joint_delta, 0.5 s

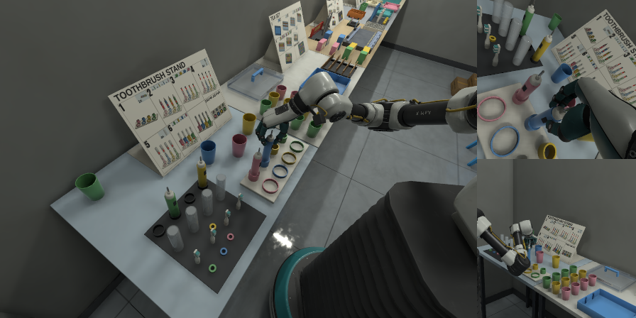R joints 0 48 130 37 -79 26, 430 -337 131, 2 0 -100, 100 6 2, 20, tips 15 28 124, 24 63 125, 6 64 125, -10 43 56, -22 42 51. Torso joints 341. Base. Camera 544 195 643, -2 -65 -76, -100 -6 8

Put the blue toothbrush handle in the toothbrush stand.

R494472487480505478485t500516496i499491497m500491497r499499500l500500500 B500500500
